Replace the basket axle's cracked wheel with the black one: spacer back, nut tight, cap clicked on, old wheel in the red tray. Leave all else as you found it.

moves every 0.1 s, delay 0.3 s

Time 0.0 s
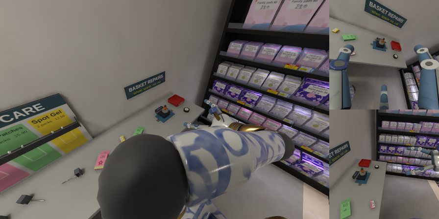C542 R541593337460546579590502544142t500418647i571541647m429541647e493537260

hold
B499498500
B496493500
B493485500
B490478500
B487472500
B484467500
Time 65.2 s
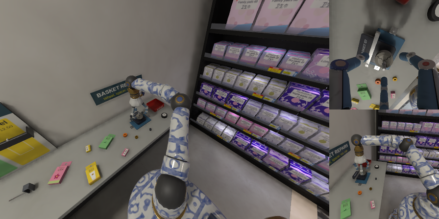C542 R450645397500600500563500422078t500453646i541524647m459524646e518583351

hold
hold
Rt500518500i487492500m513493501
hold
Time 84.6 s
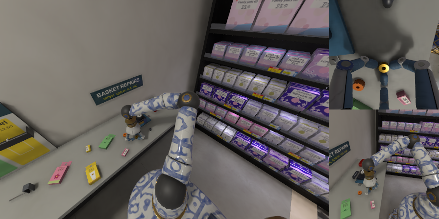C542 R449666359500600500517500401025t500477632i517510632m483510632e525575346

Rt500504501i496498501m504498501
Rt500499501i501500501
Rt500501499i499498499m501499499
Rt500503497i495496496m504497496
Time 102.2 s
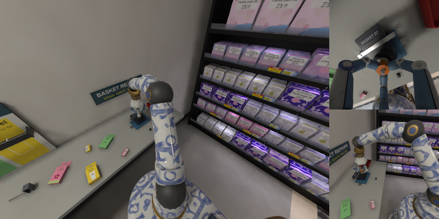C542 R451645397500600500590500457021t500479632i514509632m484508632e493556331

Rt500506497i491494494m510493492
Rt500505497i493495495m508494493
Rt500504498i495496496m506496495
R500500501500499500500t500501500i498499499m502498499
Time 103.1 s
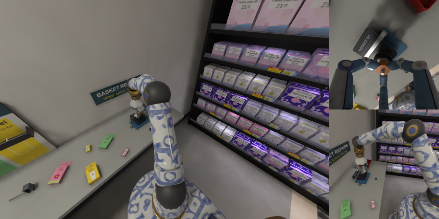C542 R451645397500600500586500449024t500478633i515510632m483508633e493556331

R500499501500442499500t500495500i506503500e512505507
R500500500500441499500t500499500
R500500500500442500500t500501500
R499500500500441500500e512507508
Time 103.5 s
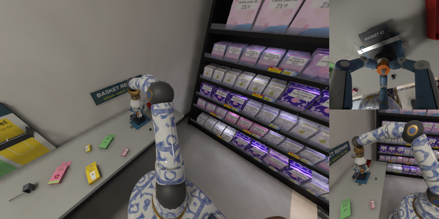C542 R451645397500600500599500515034t500473633i520512632m479511633e496558334

R500500501500441499500
R500500501500442499500
R499500500500442499500e512509509
R499499500500442500500
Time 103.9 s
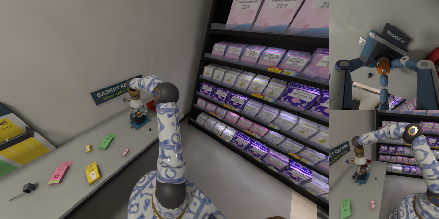C542 R451645398500600501553499585036t500474633i522513632m477512633e501560336

R499500500499442500500
R499500499500441499500e510510509
R499500499500442499500
R500500499500442499500
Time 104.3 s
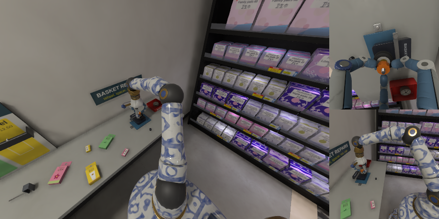C542 R450645398500600500470500595036t500474633i522513632m477512633e506564340

R499500499500442499500e509512508
R499500499500442499500
R500500500500442499500
R500500499500441499500e509512508
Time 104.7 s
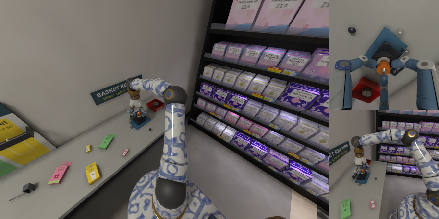C542 R450645397500600500408500539036t500474633i522513632m477512633e510568343

R500500499500442499500
R501500499500441499500
R500500499500441499500e508513507
R501500499499442499500
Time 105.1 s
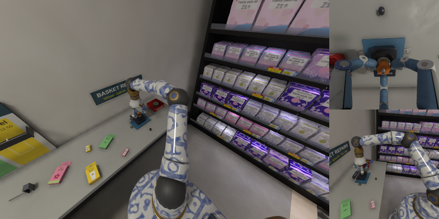C542 R450645397500600501411500455036t500474633i522513632m477512633e514573346

R501500499499442499500
R500500499500442500500e506513506
R501500500500442500500
R501500500500443499500e505514506
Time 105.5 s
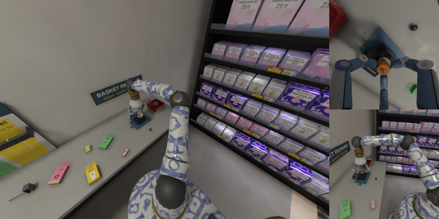C542 R450645396500600500476500403036t500474633i522513632m477512633e516578349

R500500500500452499500
R500500500500463500500
R500500500500479500500
hold
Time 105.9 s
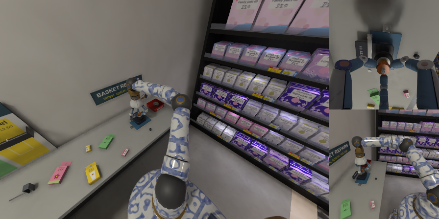C542 R450645396500600500553500416036t500474633i522513632m477512633e518584352

hold
hold
R500500500500502500500t500506500i496497500m505498500
R500500500500503500500
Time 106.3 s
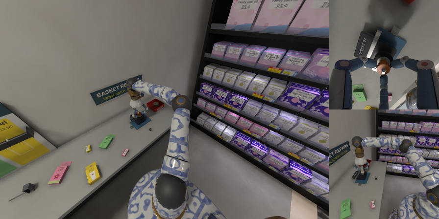C542 R450645396500600500568500427036t500474633i522513632m477512633e519584352

R500500500500503500500t500505500i496497500
R500499500500503500500t500503500i496497500m504497500
R500499500500504500500t500498500i496498500m504497500
R501500499500506500500i496498500m504497500
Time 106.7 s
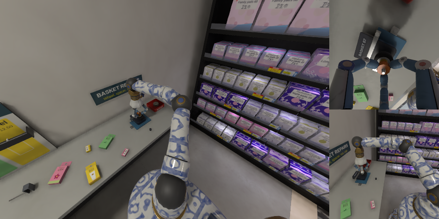C542 R450645396500600500566500425027t500479633i519511632m482511633e519584352

R500500499500514500500t500502499i498499499m502499499
R500500500500524500500t500507496i494497495m507497495e500497498
R499500501500538501500t500510495i489495492m511494492
R500500500500551501500t500510494i488494491m511493491e498491496
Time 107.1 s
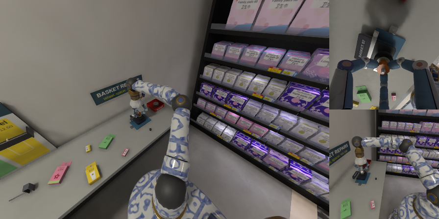C542 R450645396500600500556500417023t500477633i516509633m484509633e518583351

R500499500500557500500t500509495m511493492
R500499500500558500500
R500499500500558501500i489493493e495488494
R500499500500558501500
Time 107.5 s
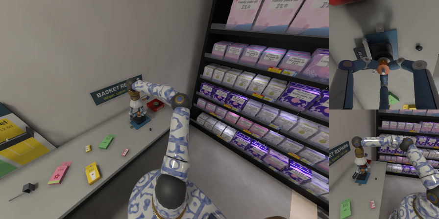C542 R450645396500600500492500400021t500480632i515509632m485509632e517580350

R500499500500558501500e494489494
R500499500500558500500
R500499500500557501500
R500499500500557501500e493488493
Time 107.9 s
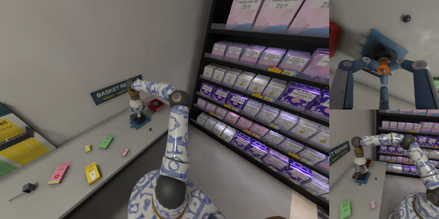C542 R450645397500600500419500441021t500480632i515509632m485509632e515574347

R500499500500558501500
R501499500500559501500e492489493
R501499500500558501500
R501499500500558501500
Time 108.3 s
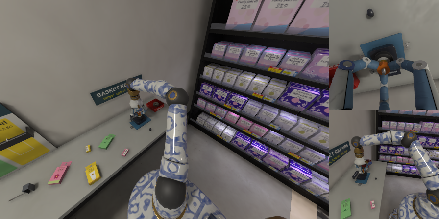C542 R450645397500600500402500522021t500480632i515509632m485509632e511569344

R501499500500558500500e491490493
R500499500500558500500
R501499500500558501500
R501499500501558501500e491491491
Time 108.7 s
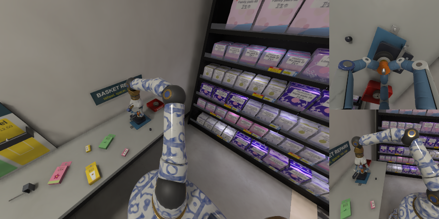C542 R450645398500600500453500588021t500480632i515509632m485509632e507565341

R501499500501558500500
R500499500500558500500
R500499500500558500500e490493493
R500499500500558501500
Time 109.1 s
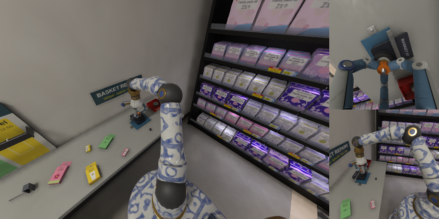C542 R451645398500600500536500593021t500480632i515509632m485509632e502561337

R501500499500558501500
R500499499500558500500
R500499500500557500500e490496494
R500500500500556500500
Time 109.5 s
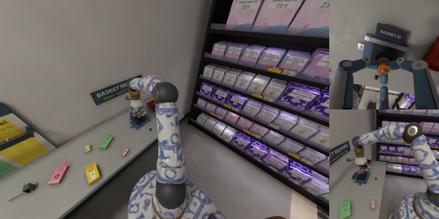C542 R451645397499600500594501534021t500480632i515509632m485509632e498558334

R500500500500548500500
R500499500500537500500
R501499500500521500500
hold
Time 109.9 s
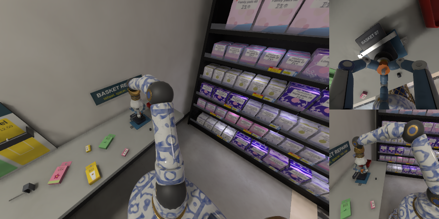C542 R451645397500600500590500457021t500480632i515509632m485509632e493556332

hold
R501499501500498500500t500507496i491495494m508495495
R501499501500494500500t500502499i497498499m503498499
R501499501500486500500t500499500i501500500m500501500
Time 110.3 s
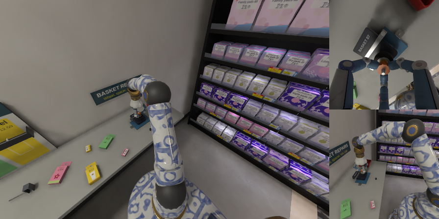C542 R451645397500600500580500441021t500480632i515509632m485509632e492556331

R501500501500475499500t500498500m499501500e507502504
R500500501500460499500i502500499m499501499
R500500500500448500500t500498499i503501499m499501499
R500500500500442500500t500495500i506503500m495503499e512505507
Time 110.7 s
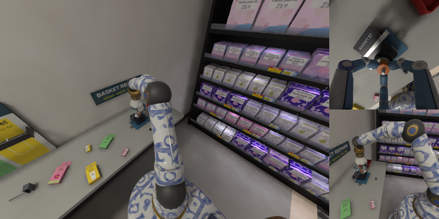C542 R451645397500600500591500458024t500478633i516510632m483509633e493556332

R500500500500442499500i506503500m495503500
R500500501500442499500t500498501i504502501
R499500501500442500500e513508508
R500500501500441500500t500501500
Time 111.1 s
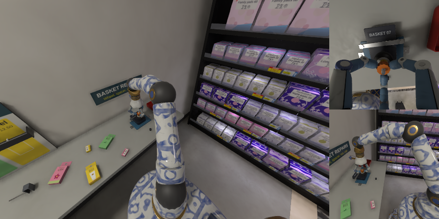C542 R451645397500600500593500536033t500474632i521512632m479512632e498558334

R500500501500441499500
R498500499500442499500e511508509
R499500499500442499500
R500500500500441500500
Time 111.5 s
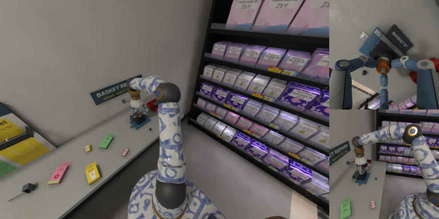C542 R451645398500600501533500595035t500474633i522513633m478513632e502561337

R499500500500441499500e511511509
R499500500500442499500
R499500499500442499500
R499500499500442499500e509512508
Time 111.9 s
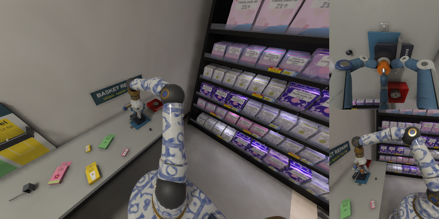C542 R450645397500600501449499586035t500474633i522513633m478513632e507565341

R500500499500441499500
R500500499499442499500
R500499498500442499500e508512508
R500500499500441499500
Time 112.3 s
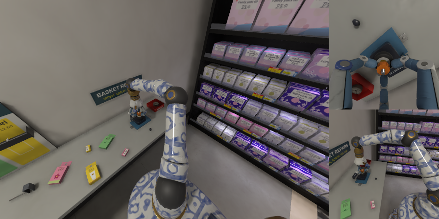C542 R450645397500600501401500517035t500474633i522513633m478513632e512570344

R501500499500441499500
R500500499500441499500e507514508
R501500499500442499500
R501501500500442499500
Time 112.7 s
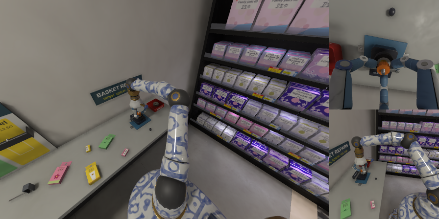C542 R450645397500600500423500436035t500474633i522513633m478513632e515574347

R500500499500442499500e505513506
R501500500500442499500
R501500501500444499500
R501500500500452500500e503510505
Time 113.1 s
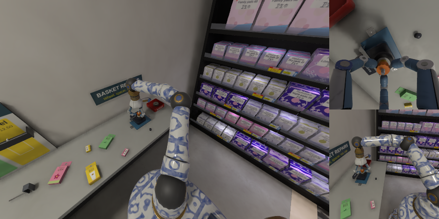C542 R450645396500600501499501400035t500474633i522513633m478513632e518580350

R500500499500463500500
R501500500500479500500
R500499500500492499500
hold
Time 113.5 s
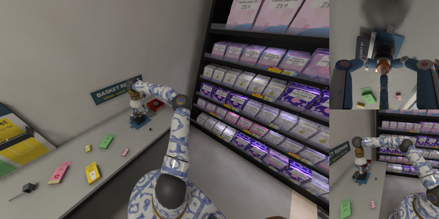C542 R450645396499600501564501423035t500474633i522513633m478513632e519584352

hold
R500500500500502500500t500503500i498499500m502499500
R500500500500503500500t500505500i496498500m504498500
R500500500500504500500t500505500i496498500
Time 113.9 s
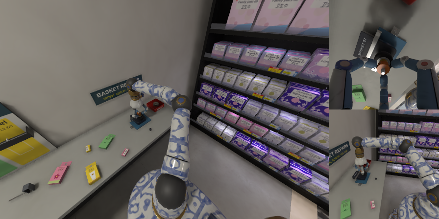C542 R450645396500600500569500428035t500474633i522513633m478513632e519584352

R500500500500504501500t500501500i496498500m504498500
R500500500500504501500t500498500i496498500m504498501
R500500499500505500500i496497500m504498501
R500500499500513500500i496497500m504498500e499500501
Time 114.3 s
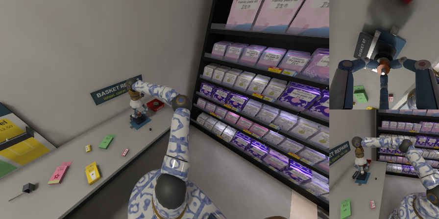C542 R450645396500600500565500424027t500478633i518511633m481511632e519584352

R499499500500524500500i500500499m505497500
R499500500500539501500t500503499i497499498m502498498
R499500500500551501500t500506497i492497495m507495495e496490496
R500500501500557501500t500509495i488494492m510493491
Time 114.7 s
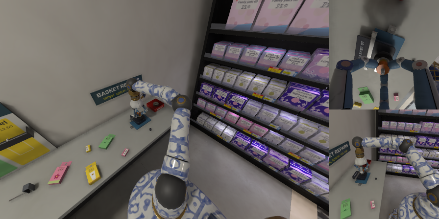C542 R450645396500600500549500413024t500476633i516508633m485509633e519583351

R499500501500558500500t500510495i488493492m512492491
R499499501500558500500e493489495
R500499501500558501500t500508496i488494492
R500499501500558501500
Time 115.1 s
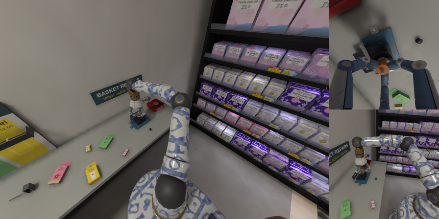C542 R450645396500600500472500404020t500479632i515508632m487510633e517578349

R501499501500558500500m511491490e493488493
R501499501500559501500
R501500501500558501500
R501499501500558500500e492489493
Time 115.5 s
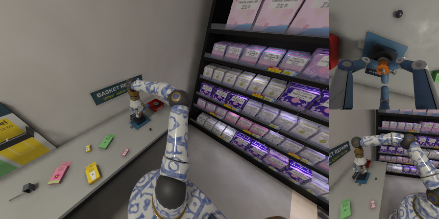C542 R450645397500600500409500458020t500479632i515508632m487510633e514573347

R502499501500558500500
R502499500500558501500
R502499500500557501500e492489492
R502499500500558500500
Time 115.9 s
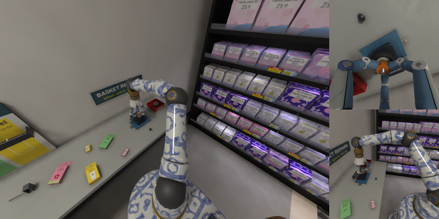C542 R450645397500600500409500542020t500479632i515508632m486510633e510569343

R502500499500559500500
R502499499500558501500e491490492
R502499499500558501500
R502500499500558500500
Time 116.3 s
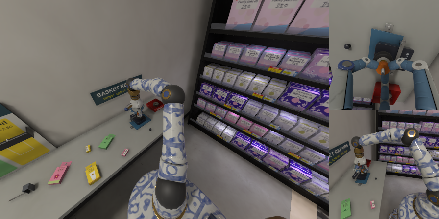C542 R450645398500600500472500596020t500479632i515509632m486510633e506564340

R501499498500558500500e490492492
R501499498500558501500
R501500498500558501500
R500500498500558500500
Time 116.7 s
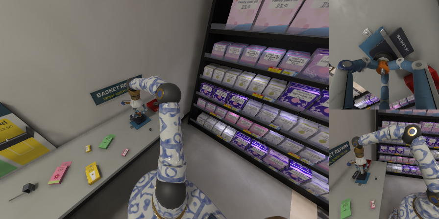C542 R451645398500600500554500584020t500479632i515508632m487510633e502561337

R500499498500557500500e490495494
R500499499500558501500
R500500499500557501500
R499500499500548500500
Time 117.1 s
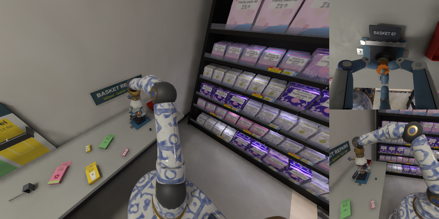C542 R451646397500600500599500515020t500479632i515508632m487510633e497558334

R499499500500537500500
R499499500500521500500
hold
hold
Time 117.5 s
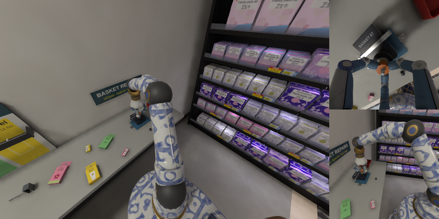C542 R451646397500600500584500446020t500479632i515508632m486510633e492556331

hold
R500499500500498501500t500504498i493497496m506495496
R500499500500495501500t500501500i499500500m501500500
R500499501500486500500t500499500i501500500m499501500e505502503
R500500501500475499500t500498500i502500500m498501500
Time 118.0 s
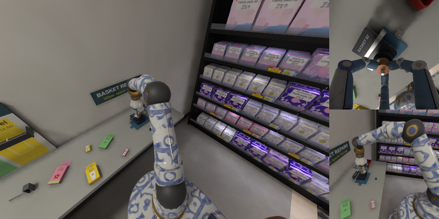C542 R451646397500600500581500441020t500479632i515508632m486510633e492556331

R500500500500461499500t500498499i502500499m498501499
R500500500500448500500t500497499i503501499m498501499e511504506
R500500501500442500500t500495501i507503500m494503500
R500500501500441500500t500497500i507503500m494502500
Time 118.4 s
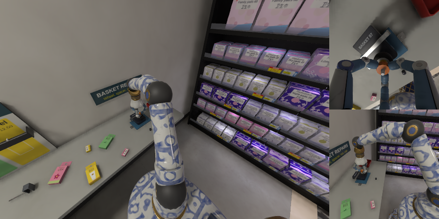C542 R451645397500600500594500465024t500477632i516510633m484511633e494557332

R499500500500442499500t500499500i504502500e513506508
R500500501500442499500t500501500i501501500
R500500501500441500500
R499500500500441500500e512508507
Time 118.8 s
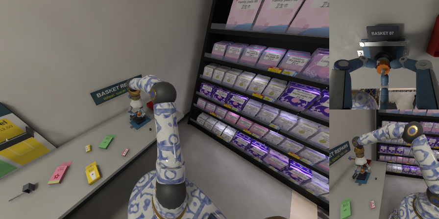C542 R451645397500600500589500546035t500473632i522513632m479513633e499559335

R499500500500441499500
R500500500500442499500
R499500500500442500500e512509508
R499500499500441500500
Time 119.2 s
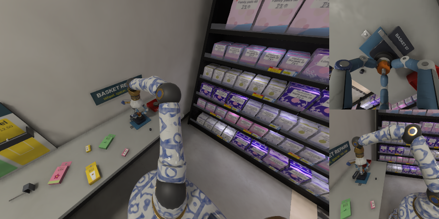C542 R451645397500600500522500598036t500474633i523513632m478513633e504562339

R500500500500442499500e511511509
R499500499500442499500
R499500499500442499500
R500500499500442499500e509512508
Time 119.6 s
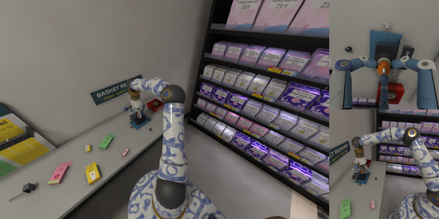C542 R450646397499600500440499580036t500474633i523513632m478513633e509566342

R500500499500442499500
R500500499500442499500
R500500499500441499500e508513508
R500500499500442499500
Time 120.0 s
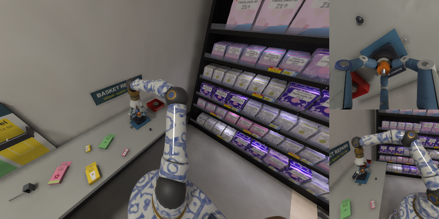C542 R450646397500600500400500507036t500474633i523513632m478513633e513571345

R501500500500442499500e508514507
R500500499500441499500
R500500499500441499500
R501500500500442499500e506513506
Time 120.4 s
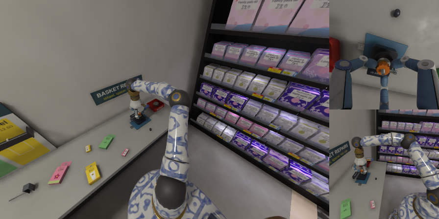C542 R450646397500600501430500429036t500474633i523513632m478513633e516576348

R502500500500441499500
R501500500500443499500
R500500500500452499500e503511505
R500499500500463500500
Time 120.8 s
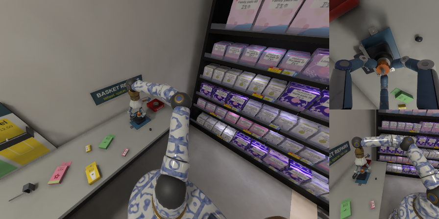C542 R450646396500600501509501400036t500474633i523513632m478513633e518582351

R500500500499479500500
hold
R500500500500499500500
hold
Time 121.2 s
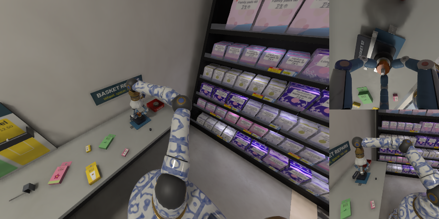C542 R450646396500600500567501426036t500474633i523513632m478513633e519585352

hold
R500500500500502500500t500503500i498499500m502498500
R500500500500503500500t500505500i496498500m504497500
R500500500500504500500t500505500
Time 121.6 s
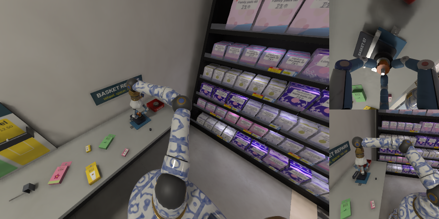C542 R450646396500600500569500428036t500474633i523513632m478513633e519585352

R500500500500504500500t500504500i496498500m504498500
R500500500500503500500t500498500i496498501m504498500
R500500499500505500500i496498501m504498500
R500500499500514500500i496497500m504497500
